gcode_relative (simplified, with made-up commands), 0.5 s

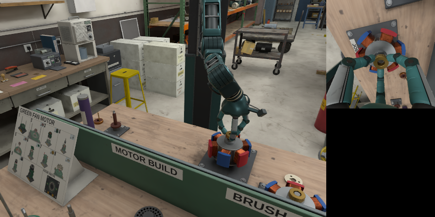R 514 109 909, 0 0 -100, 47 -88 0, 32, tips 0 -23 151, 22 12 152, -21 12 151. Base. Camera 1219 -12 1383, -87 -17 -47, -17 98 -3

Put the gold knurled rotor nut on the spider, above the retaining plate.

G91 G1 X0.0 Y-0.1 Z-8.4 A0.0 B0.0 C0.0 S17.0
M100 (middle) -0.9 0.9 0.9
